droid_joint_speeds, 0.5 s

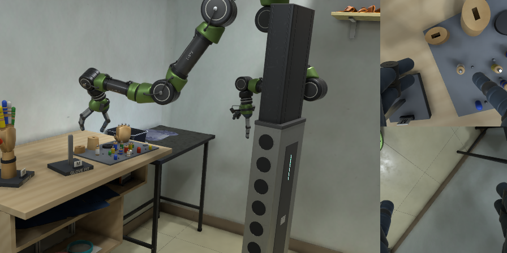R joints -1 -45 139 0 -107 36, 209 -269 134, 33 -37 -87, 76 -43 48, 126, tips 0 -75 146, 12 74 147, -12 74 147. L joints 21 25 74 30 -110 50, 621 370 138, 27 10 -96, -36 -91 -20, 74, tips 0 46 145, 12 -45 147, -12 -45 147. Torso joints 827. Base. Camera -730 1457 552, 58 -79 -22, -79 -60 7

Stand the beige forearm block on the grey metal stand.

[0.00, 0.00, 0.00, 0.00, 0.00, 0.00, 0.00, 0.000, 0.000, 0.000, 0.000, 0.000, 0.000, 0.000, 0.000, 0.000, -0.10, 0.08, -0.19, 0.22, 0.48, 0.63, 0.41, 0.000, 0.000, 0.000, 0.000, 0.000, 0.000, 0.000, 0.000, 0.000, 0.000, 0.000, 0.000, 0.000]
